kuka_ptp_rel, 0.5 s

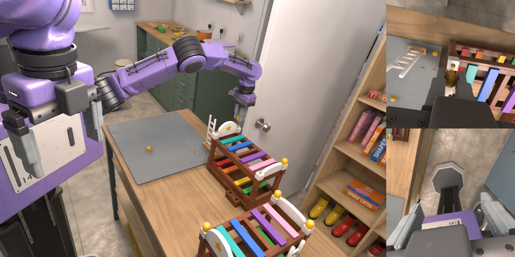R joints 153 31 75 97 97 130 -162, 349 -90 544, 0 0 -100, 0 -100 0, 94. L joints 129 25 -60 68 59 -81 12, 392 691 255, 0 0 -100, 88 -48 0, 20. Torso joints 806. Base. Camera 644 -273 793, -37 76 -54, 87 49 10

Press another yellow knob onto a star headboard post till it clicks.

R: PTP_REL {A1 -0.06, A2 0.02, A3 -0.12, A4 -0.12, A5 -0.07, A6 0.02, A7 -0.20}
L: PTP_REL {A1 -0.87, A2 -0.18, A3 0.47, A4 0.07, A5 0.35, A6 0.63, A7 -0.10}
L: GRIP(10.8)
